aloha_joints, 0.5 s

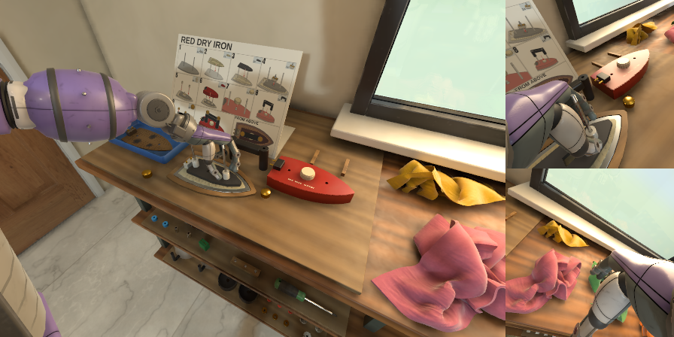R joints 98 60 -44 135 63 -100 60, 462 -202 217, 0 0 -100, 100 0 0, 96, tips 15 -12 123, 21 106 124, 4 106 125, -13 107 122. L joints 108 95 -94 109 103 -34 2, 447 381 61, -4 -31 -95, -99 12 0, 31, tips 15 -24 125, 24 -70 126, 6 -70 125, -10 -40 66. Torso joints 333. Base. Head 41 43. Camera 175 54 458, 55 48 -68, 65 -76 0
[1.883, 1.665, -1.642, 1.900, 1.793, -0.585, 0.033, 0.32, 0.015, -0.024, 0.125, 0.024, -0.070, 0.126, 0.006, -0.070, 0.125, -0.010, -0.040, 0.066, 1.715, 1.047, -0.770, 2.348, 1.102, -1.747, 1.053, 1.00, 0.015, -0.012, 0.123, 0.021, 0.106, 0.124, 0.004, 0.106, 0.125, -0.013, 0.107, 0.122, 0.333, 0.000, 0.000, 0.000, 0.713, 0.750]

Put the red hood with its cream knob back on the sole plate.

[2.104, 1.704, -1.494, 1.968, 1.760, -0.921, 0.207, 0.47, 0.015, -0.017, 0.125, 0.024, -0.077, 0.126, 0.006, -0.077, 0.125, -0.010, -0.040, 0.065, 1.715, 1.047, -0.770, 2.347, 1.102, -1.746, 1.052, 1.00, 0.015, -0.012, 0.123, 0.021, 0.106, 0.124, 0.004, 0.106, 0.125, -0.013, 0.107, 0.122, 0.333, 0.000, 0.000, 0.000, 0.712, 0.751]
